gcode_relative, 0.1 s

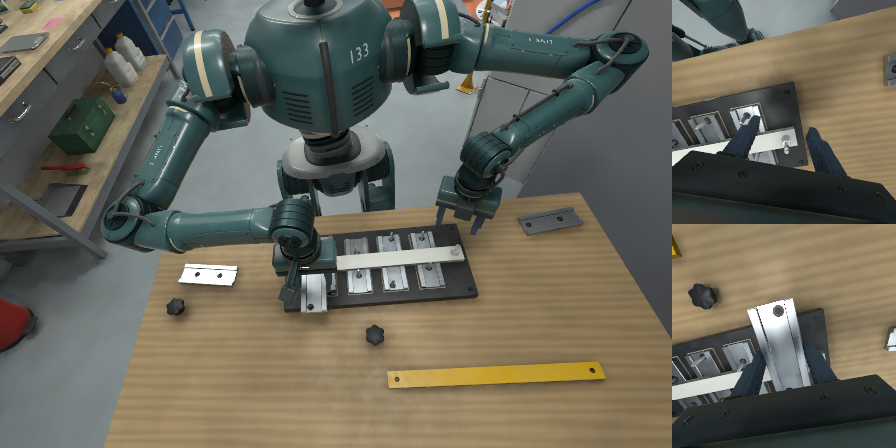R 394 -98 1001, 0 0 -100, -12 -99 0, 51. L 319 234 993, 0 0 -100, 52 85 0, 64. Base. Camera 679 -38 1601, -57 1 -82, 15 98 -9

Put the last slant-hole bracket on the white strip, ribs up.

T1 G91 G1 X-4.7 Y22.3 Z0.9 A0.0 B0.0 C0.0 S40.4
T2 G91 G1 X-0.8 Y22.8 Z-0.1 A0.0 B-0.1 C-5.3 S64.4
